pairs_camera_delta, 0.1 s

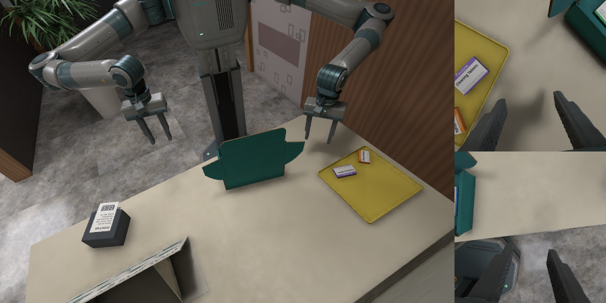R -237 -48 817, 14 65 74, -97 24 -3, 50. L 350 -53 884, 13 65 74, -89 -24 38, 70. Base. Camera 790, -14 -66 -74

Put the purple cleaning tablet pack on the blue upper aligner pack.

R: position x=+0 y=+0 z=+0 | L: position x=+21 y=+18 z=-14 rotation rx=+1.7 ry=+7.9 rz=+8.9 | base forward=+0 left=+0 turn_left=+0.0
